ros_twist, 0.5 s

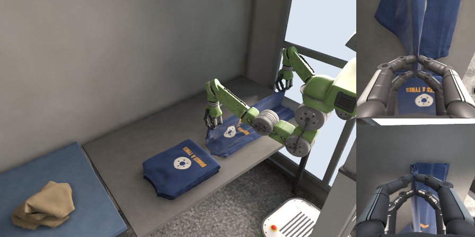R 550 -300 143, 0 0 -100, -100 0 0, 0, tips 18 -10 145, 18 6 143, -18 8 144, -18 -8 144. L 550 310 143, 0 0 -100, -100 0 0, 0, tips 18 10 145, 18 -6 143, -18 -8 144, -18 8 144. Base. Camera -332 1105 1106, 67 -43 -60, -58 -81 -6

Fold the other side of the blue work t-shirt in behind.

right_twist: {linear: {x: -0.001, y: 0.000, z: 0.000}, angular: {x: 0.00, y: 0.00, z: 0.00}}
right_gripper: {position: 0.000}
right_thumb: {thumb_x: 0.000, thumb_y: 0.000, thumb_z: 0.000}
right_index: {index_x: 0.000, index_y: 0.000, index_z: 0.000}
right_middle: {middle_x: 0.000, middle_y: 0.000, middle_z: 0.000}
right_ring: {ring_x: 0.000, ring_y: 0.000, ring_z: 0.000}
left_twist: {linear: {x: -0.002, y: -0.002, z: -0.001}, angular: {x: 0.00, y: 0.00, z: 0.00}}
left_gripper: {position: 0.000}
left_thumb: {thumb_x: 0.000, thumb_y: 0.000, thumb_z: 0.000}
left_index: {index_x: 0.000, index_y: 0.000, index_z: 0.000}
left_middle: {middle_x: 0.000, middle_y: 0.000, middle_z: 0.000}
left_ring: {ring_x: 0.000, ring_y: 0.000, ring_z: 0.000}
cmd_vel: {linear: {x: 0.000, y: 0.000}, angular: {z: 0.000}}
